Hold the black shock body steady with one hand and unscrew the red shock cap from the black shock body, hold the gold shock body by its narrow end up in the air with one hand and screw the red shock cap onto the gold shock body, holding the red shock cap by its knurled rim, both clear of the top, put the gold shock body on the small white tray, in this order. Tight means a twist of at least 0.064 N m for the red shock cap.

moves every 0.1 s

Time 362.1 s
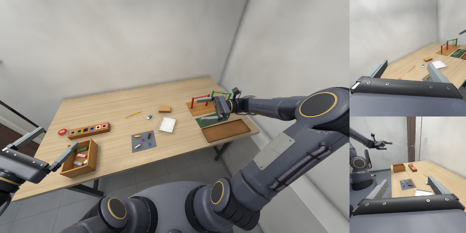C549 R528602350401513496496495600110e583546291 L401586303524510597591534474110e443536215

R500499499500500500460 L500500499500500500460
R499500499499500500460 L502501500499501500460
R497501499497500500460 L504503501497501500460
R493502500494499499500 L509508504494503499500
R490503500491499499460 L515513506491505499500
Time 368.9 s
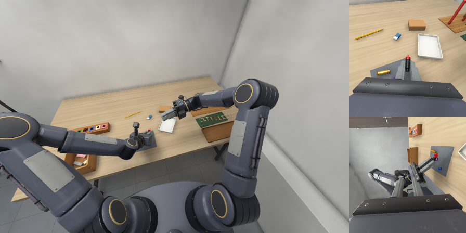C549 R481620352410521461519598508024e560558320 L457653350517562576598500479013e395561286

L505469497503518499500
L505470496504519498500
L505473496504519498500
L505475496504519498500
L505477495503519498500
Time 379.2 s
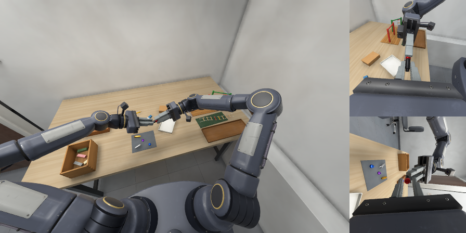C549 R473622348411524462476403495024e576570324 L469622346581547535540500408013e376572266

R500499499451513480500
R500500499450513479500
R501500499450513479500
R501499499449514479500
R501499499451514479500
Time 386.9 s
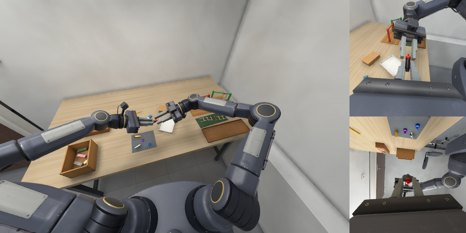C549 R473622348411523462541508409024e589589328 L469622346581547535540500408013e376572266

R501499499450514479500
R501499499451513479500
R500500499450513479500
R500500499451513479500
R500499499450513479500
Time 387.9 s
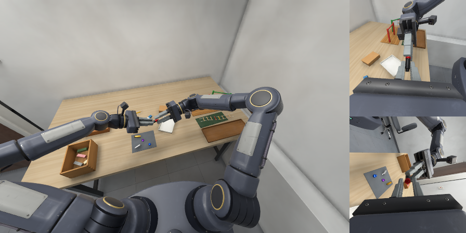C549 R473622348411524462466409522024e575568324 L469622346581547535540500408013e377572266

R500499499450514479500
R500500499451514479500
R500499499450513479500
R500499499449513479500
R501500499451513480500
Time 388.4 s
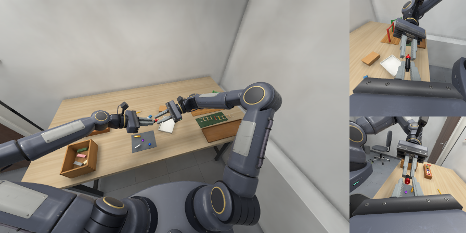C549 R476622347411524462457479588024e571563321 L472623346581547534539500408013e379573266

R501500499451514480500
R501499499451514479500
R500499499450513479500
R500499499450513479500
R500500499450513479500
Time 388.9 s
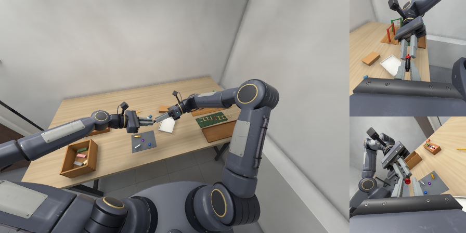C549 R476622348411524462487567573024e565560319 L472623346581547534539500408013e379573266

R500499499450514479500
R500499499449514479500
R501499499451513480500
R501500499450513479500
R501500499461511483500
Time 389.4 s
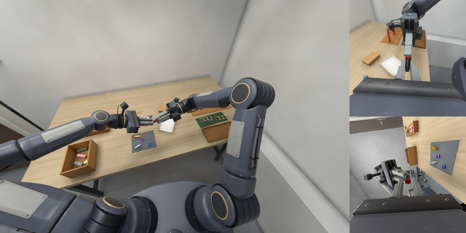C549 R476623347410524462529596493024e559557318 L472623346581547534539500408013e379573266

R500499499480506491500
hold
hold
hold
R501500499500500501476
hold
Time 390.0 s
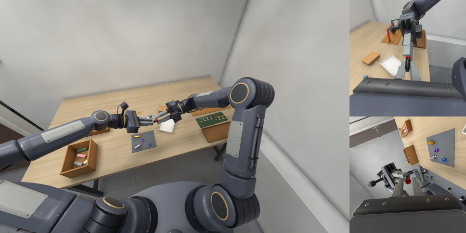C549 R476623347410524463532593481024e558557318 L472623346582547534539500408013e379573266

hold
hold
hold
hold
R500499499511497504500
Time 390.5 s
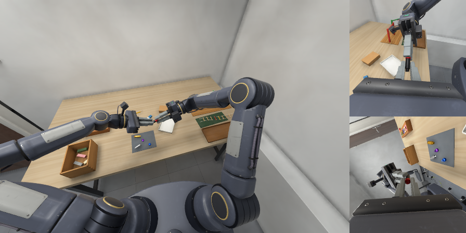C549 R476623347410524463532593482015e558557318 L472623346581547534539500408013e379573266

R500499499530492512500
R501499499545488518500
R501499499550487521500
R501499499550486521500
R500499499550486521500
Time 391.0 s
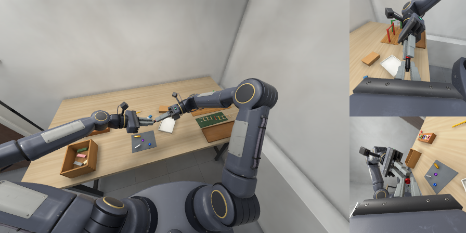C549 R476622347411524462497581559015e562558319 L472623346582547534538500408013e379573266

R500499500550487521500
R501500499551487522500
R501500499550487522500
R501499499551486521500
R500499500550487521500
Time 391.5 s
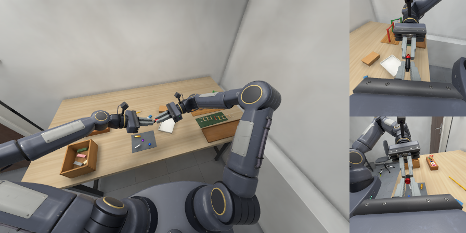C549 R473622348411524461460498592015e565561322 L469622346581547535539500408013e377572266

R500499500550487521500
R500500499551487522500
R501499499552487521500
R501499499550487521500
R500499500550487521500
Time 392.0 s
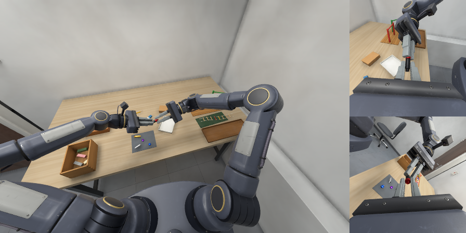C549 R476622347410524463461417540015e575566321 L472623346581547534539500408013e379573266

R500500500550487522500
R500499499550487521500
R500499499549487521500
R500499499551486521500
R500499499550487521500
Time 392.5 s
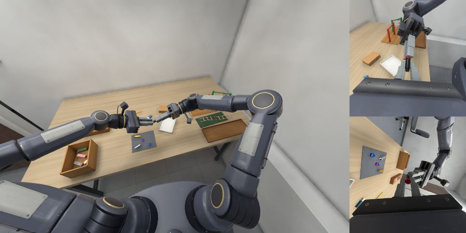C549 R476623348411525463496413451015e581573323 L472623346581547534539500408013e379573266

R500499499549487521500
R500499499550486522500
R500499499550486521500
R500499499549487521500
R500499499550487522500
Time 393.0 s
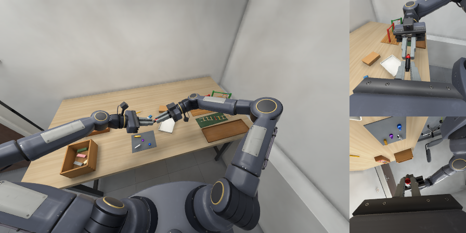C549 R473622348411524462537489408015e586582327 L469622346581547535540500408013e376572265

R500499499549487522500
R500499499549487521500
R500499499550486521500
R500499498550486521500
R500499498551486522500
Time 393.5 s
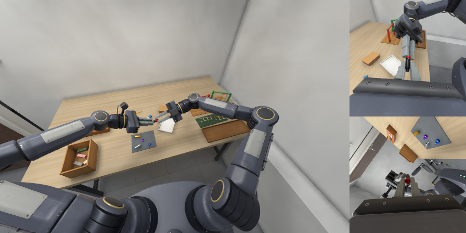C549 R473622348411525462543575449015e591595329 L469622346581547535540500408013e376572265

R500499498550487522500
R500499499538489517500e503534504
R500499499520494509500
hold
R500499498501500501500
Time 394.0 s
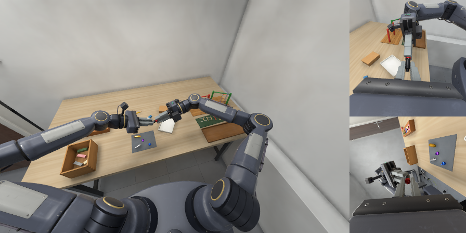C549 R473622348411524462530595492015e592607330 L469622346581547535540500408013e376572265

hold
hold
R500499499499500500510
R500499499499500500509
hold
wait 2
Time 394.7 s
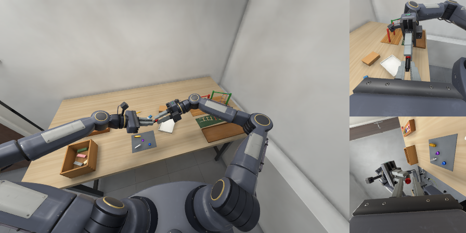C549 R473622348411524462529595491024e593607330 L469622346581547535540500408013e376572266

hold
R500500499490503496500
R500500499471508488500
R500499499456512481500
R500499499450513479500
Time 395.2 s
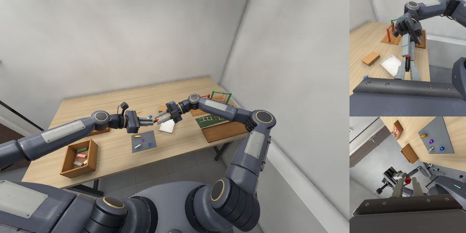C549 R473622348411524462542575449024e592602329 L469622346581547535540500408013e376572266

R500499499449513479500
R501500500450513479500
R501499500451513479500
R500499499450513479500
R500499498450513479500
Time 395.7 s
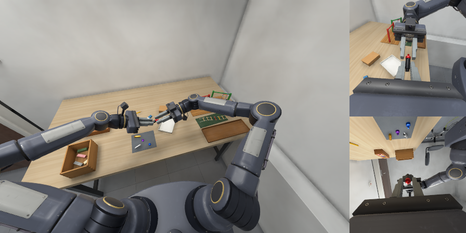C549 R473622348411523461537488408024e588587328 L469623346581547535540500408013e376572266

R500499499451513479500
R501499499451513479500
R500499499450514479500
R500500499449513479500
R500500499450513479500
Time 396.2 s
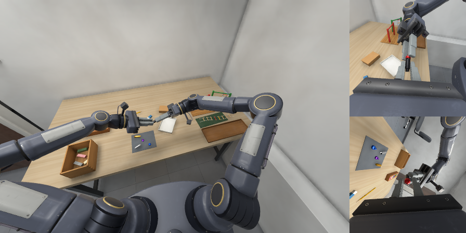C549 R473622348411523462498413452024e582576326 L469622346581547535540500408013e376572266

R501500500450513479500
R501499499450513479500
R501499499450514479500
R500499499450513479500
R500499499450513479500
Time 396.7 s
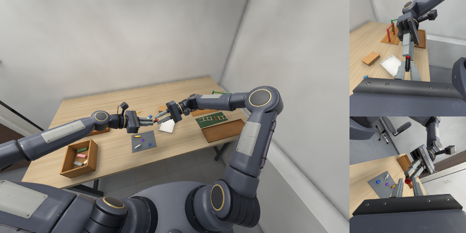C549 R476623348410524462461417540024e577568322 L472623346581547534539500408013e379573266

R500499500451513479500
R500499499450514479500
R500500499449514479500
R501500499450513479500
R501499499450513479500
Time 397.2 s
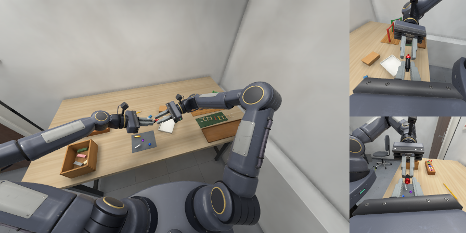C549 R476623348411524462461497592024e570563320 L472623346581547534539500408013e379573266

R501499499450514479500
R500500499450514479500
R500499499450513480500
R500499499450513480500
R501500499451513479500
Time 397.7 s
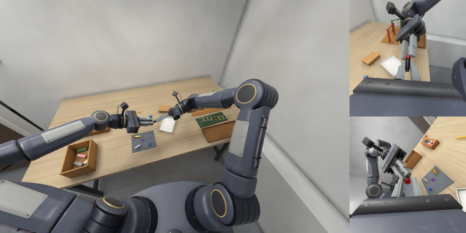C549 R476623348410524462496580560024e564559319 L472623346581547534539500408013e379573266

R500499499450514479500
R500499499450514479500
R501499499449513479500
R501499499461510483500
R500500499481505492500
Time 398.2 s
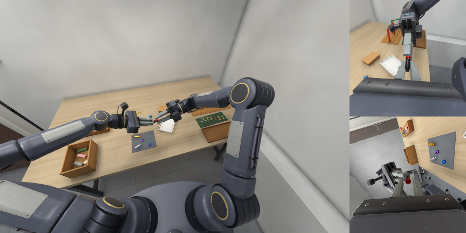C549 R476622348410524463532593484024e559557318 L472623346581547534539500408013e379573266

R500499499495502498500
R501500499
R501499499500500500500
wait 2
R501499499500500500476
hold
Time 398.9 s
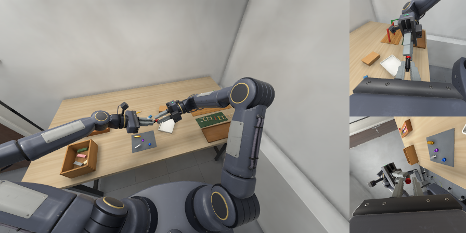C549 R476623348410524463532593481024e558557318 L472623346582547534539500408013e379573266

hold
R500500499
hold
hold
R500499499511497505500
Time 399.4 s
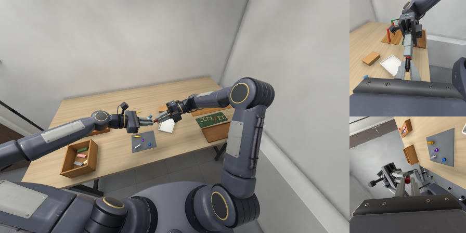C549 R476623348410524463532593482015e558557318 L472623346581547534539500408013e379573266

R500499499530492512500
R500499499545488518500
R501499499550487521500
R501500499550487522500
R500500499550487521500
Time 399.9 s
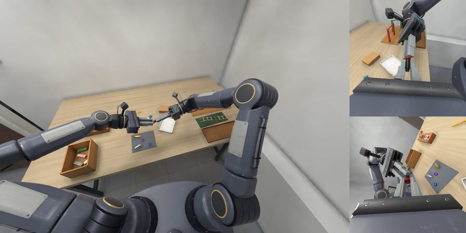C549 R477623347410524463497581559015e563559319 L472623346582547534539500408013e379573266

R500500499551486521500
R500499499551486521500
R500500500550487521500
R500499500550487521500
R500499499549487521500
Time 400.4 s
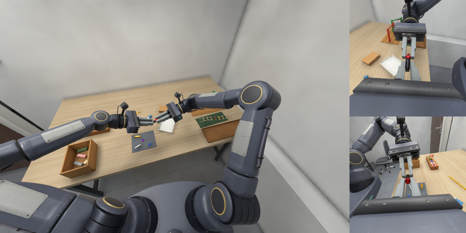C549 R477623348411524462461498592015e568562320 L472623346581547534539500408013e379573266

R500499499551487522500
R500500499551487522500
R500500499551487521500
R500499499549487521500
R500499499551487522500
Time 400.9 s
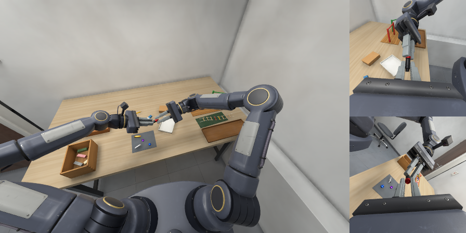C549 R477623348411524462461417540015e575566321 L472623346581547534539500408013e379573266

R500499499550487521500
R500499499550487521500
R500499499549487521500
R500499499550486522500
R500499499550487521500
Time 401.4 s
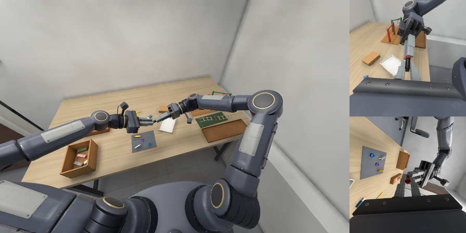C549 R474622348411524461497413451015e579572325 L469622346581547535540500408013e377572266

R500499499550487521500e515523505
R500499499550486522500
R500499499550486522500
R500499499550487522500
R500500498550487521500
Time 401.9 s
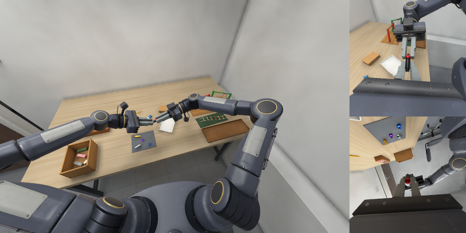C548 R475622347411524462536488408015e588584326 L470622345581547535540500408013e378572265

R500500499550487521500
R500499499550486521500
R500499499549487521500
R500499499550487522500
R500499498551486522500
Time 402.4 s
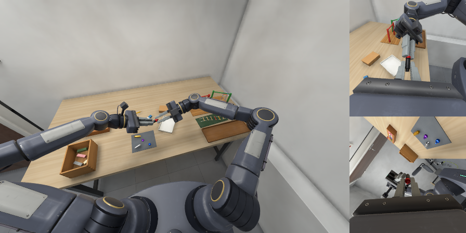C548 R475622347411524462542575449015e593598328 L470623345581547535539500408013e378572265

R499499499550486522500
R500499499539490517500e504530502
R503499500520495509500
R504498500e503511499
hold
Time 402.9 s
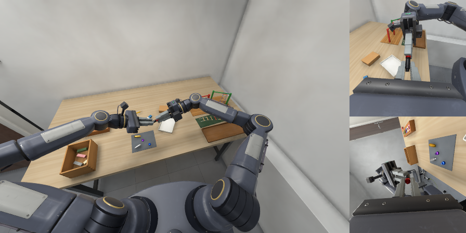C548 R476621348411524462529595492015e595609328 L470623345581547535539500408013e378572265

R501499499500500500500
hold
R500500499
R502499500 L498500499
R505498501 L495501497
R512493503 L492502496500498500500
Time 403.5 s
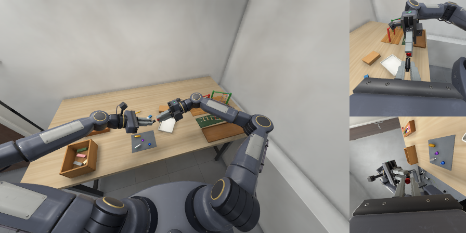C548 R478621348411524462529595492015e595609328 L469623345581547535540500408013e378572264

R520487506 L489504495500495501500
R529478510500500501500 L489507498500491502500
R536470512 L491509500499487502500
R539465512 L494511503498484503500
R541461513499499501500 L494512504498481503500
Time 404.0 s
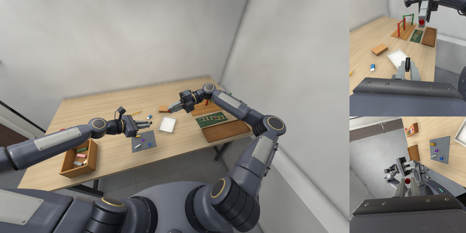C548 R494607354410523462528596492015e602604323 L464627345570551550558500418013e380567258

R541460513 L496514504498481503500
R542460513 L496516504497480503500
R539462512500500501500 L496518504497480503500
R535466510 L495519504497481503500
R527473508 L495521503497481503500
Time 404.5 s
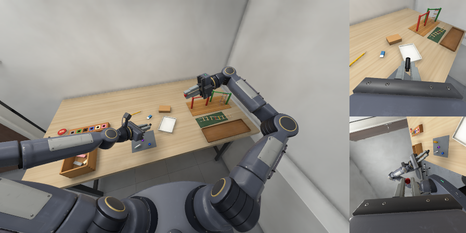C548 R514589361410522462527596491015e604597318 L462637348547556568582499443013e390557263

R517482505500499501500 L494523503497481502500
R509490502 L494525503497480502500
R503496500 L494528502496480502500
L495530501496481502500
L495531501496482502500
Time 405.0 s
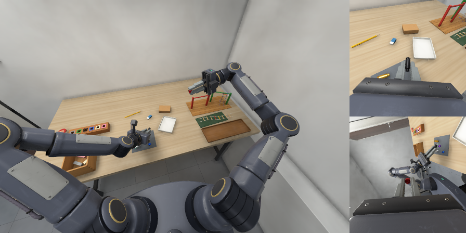C548 R517585362410521461526596491015e604595318 L459651350521562576597499474013e397558280

L495531501497484501500
L496530500498487501500
L497526500499492501500
L499519500499496500500
L500513500
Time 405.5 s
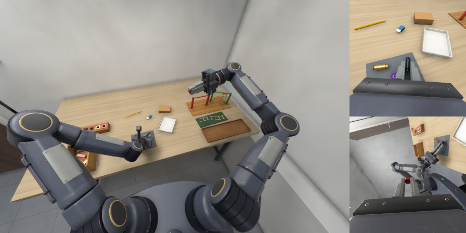C548 R517585362410521461526596491015e604595318 L458664350507565576600500490013e399571296

L500508499
R500499499
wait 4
R499499499
R498499499
hold
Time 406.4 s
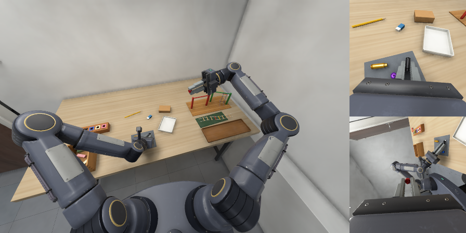C548 R517585362410521461526596491015e604595318 L458666350508564576600500490013e398573298

hold
hold
L500500499500500500510
L500500499500500500508
hold
hold
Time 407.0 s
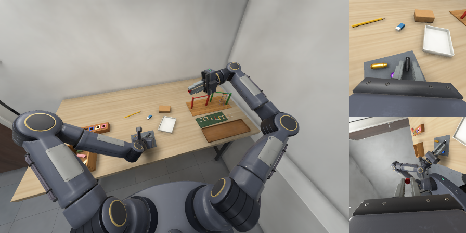C548 R517585362410521461526596491015e604595318 L458666350508565576600500490023e398573298

L499497499
L499493497
L499487496501499500500
L499481494501497500500
L498480496500492500500e514478494
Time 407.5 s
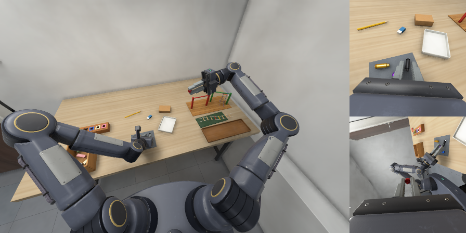C548 R517585362410521461526596491015e604595318 L457660348505564577600500493021e399569295

L497482499500487500500
L497487501500484500500
L496490502500481501500
L496491502501480501500
L496492502501480500500
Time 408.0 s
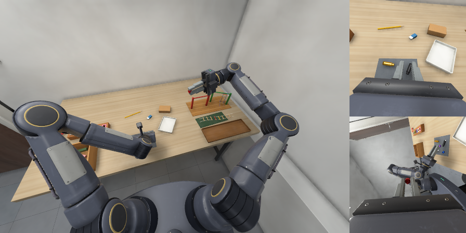C549 R516585363410521461526596491015e602595319 L454654350481564575597500524021e408563299

L496493501501480500500
L496494501500479500500
L496495501500480501500
L496496501500480501500
L496496501501480500500
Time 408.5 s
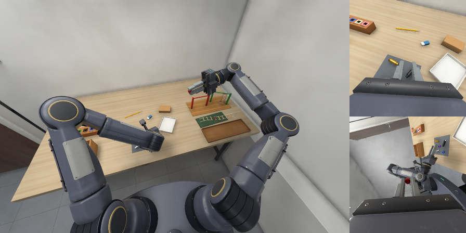C549 R516585363410521461526596491015e602595319 L452652351456563563582500557021e417564306

L496497501501480500500
L496498500500480500500
L497499500500480501500e514511513
L497499500500480501500
L497500499501480501500
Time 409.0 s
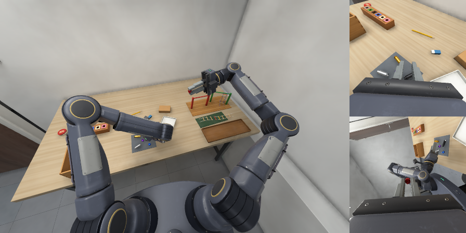C548 R517586362410521461526596491015e604595318 L452651351436563544557501582021e427569312

L497501499501480500500
L498502499500479500500e517506508
L498502499500480500500e519503506
L498503499500480501500e523500505
L498505499500480501500e524499503
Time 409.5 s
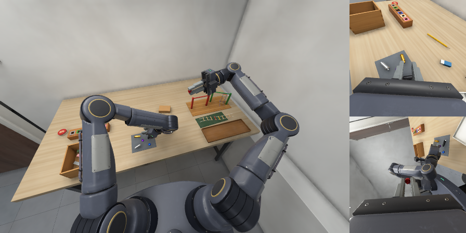C549 R515585363410521461526596491015e602595319 L450653352424562518524501597021e434571316

L499505499500480500500e526498502
L499505499501481500500e524500502
L499505499501482500500e521502503
L499505498500485500500e517505503
L500503499500489500500e512504502
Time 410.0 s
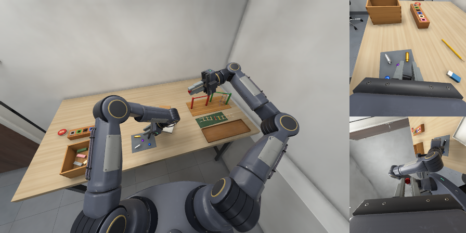C549 R515585363410521461526596491015e602595319 L450656351421561494493500600021e445572317

L500502499500494500500
hold
hold
L499499499
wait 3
L498499499
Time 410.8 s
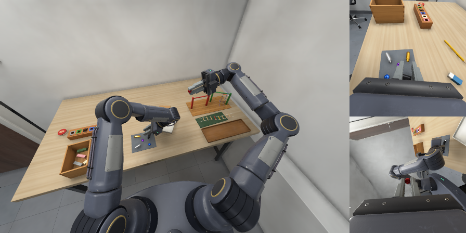C549 R515585363410521461526596491015e602595319 L450656351422561491489500599021e447572318

hold
hold
hold
L498503499
L495506499
L491511499
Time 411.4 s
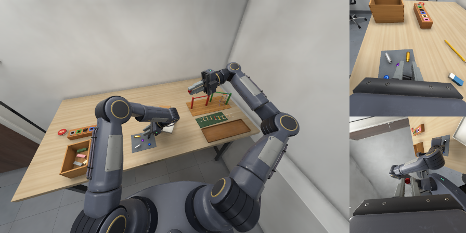C549 R515585363410521461526596491015e602595319 L449657351422561491489500599021e446573318

L488514498
L486516498500499500500
L486514498
L488511498
L491508498
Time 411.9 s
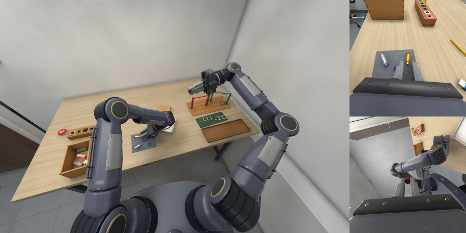C549 R515585363410521461526596491015e602595319 L442664351422561491488501599021e443576320

L494505498
L496503499
L497501499
hold
hold
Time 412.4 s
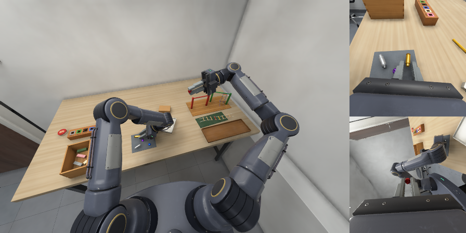C549 R515585363410521461526596491015e602595319 L441666351422561491488501599021e443576320

hold
L500499499501500500479
hold
hold
hold
hold
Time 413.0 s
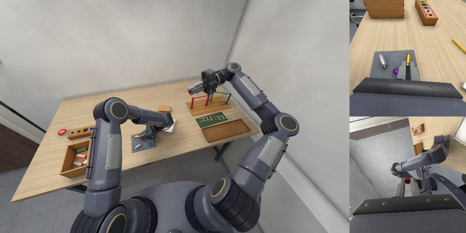C549 R515585363410521461526596491015e602595319 L441666351422561491488500599009e443576320

hold
L499498499
L499494499
L499488499500501500500
L500483500500504500500
L500480500500507500500
